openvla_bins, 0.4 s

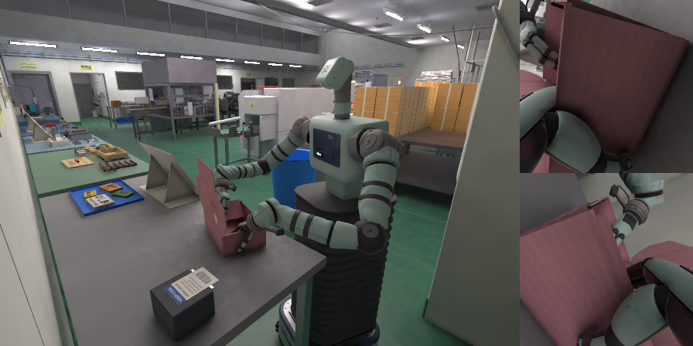R -165 172 1075, -23 96 -14, 41 -3 -91, 44, tips 13 11 105, 17 68 105, 4 66 105. L -81 257 896, -45 89 6, 44 28 -85, 34, tips 12 -16 105, 18 -63 105, 3 -62 105. Base. Camera 545, -1 -95 -31

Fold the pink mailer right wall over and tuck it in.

122 141 130 127 127 153 133 128 127 128 128 128 128 128 128 128 128 128 128 128 128 128 107 129 128 128 128 128 128 128 128 128 128 128 128
